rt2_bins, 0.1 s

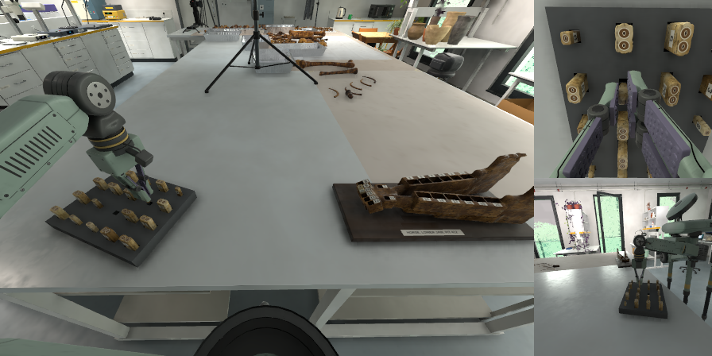R 588 313 81, 1 0 -100, -93 36 -1, 9. Base. Head -1 43. Camera 239 -1 451, 73 -1 -68, -1 -100 0

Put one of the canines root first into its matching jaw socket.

0 128 128 136 128 128 127 241 128 128 128 128 128
